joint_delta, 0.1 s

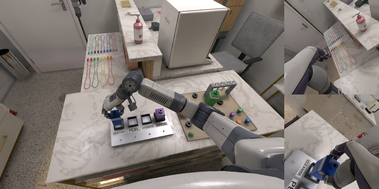R joints 44 17 -56 97 65 -76 -30, 463 52 141, 0 -1 -100, 0 100 -1, 40, tips 15 18 124, 23 73 125, 7 73 125, -10 42 56, -22 42 51. L joints 106 20 -65 78 66 -102 51, 620 81 560, 0 0 -100, -100 0 0, 96, tips 15 12 123, 21 -106 124, 4 -106 125, -13 -107 122, -28 -104 102. Torso joints 802. Base. Camera 125 -15 688, 62 -13 -77, -20 -98 0

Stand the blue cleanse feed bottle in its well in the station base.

R491500496493494513491485t502520496i499489498m500489497r500500500l500500500 L500501500501500500500500 B500500500
